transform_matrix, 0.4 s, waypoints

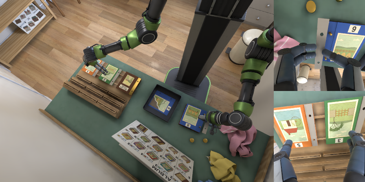R 317 -673 72, -2 3 -100, 16 99 3, 126, tips 0 -82 141, 12 82 142, -12 82 142. L 432 143 60, 1 0 -100, -7 -100 0, 12, tips 0 15 129, 12 -15 131, -12 -15 131. Base. Camera 677 -95 1011, -29 -23 -93, -36 92 -12
right matrix: -0.986 0.164 -0.018 0.317 0.164 0.986 0.030 -0.673 0.023 0.027 -0.999 0.072; gripper: 0.126; thumb: 0.000 -0.082 0.141; index: 0.012 0.082 0.142; middle: -0.012 0.082 0.142
left matrix: 0.997 -0.071 0.006 0.432 -0.071 -0.998 0.002 0.143 0.006 -0.002 -1.000 0.060; gripper: 0.012; thumb: 0.000 0.015 0.129; index: 0.012 -0.015 0.131; middle: -0.012 -0.015 0.131
base: 0.000 0.000 0.000

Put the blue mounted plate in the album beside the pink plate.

right matrix: -0.988 0.153 -0.001 0.290 0.153 0.988 0.018 -0.746 0.004 0.017 -1.000 0.062; thumb: 0.000 -0.083 0.141
left matrix: 0.997 -0.071 0.006 0.432 -0.071 -0.997 0.001 0.142 0.006 -0.002 -1.000 0.060; gripper: 0.000; thumb: 0.000 0.010 0.127; index: 0.012 -0.011 0.129; middle: -0.012 -0.012 0.130
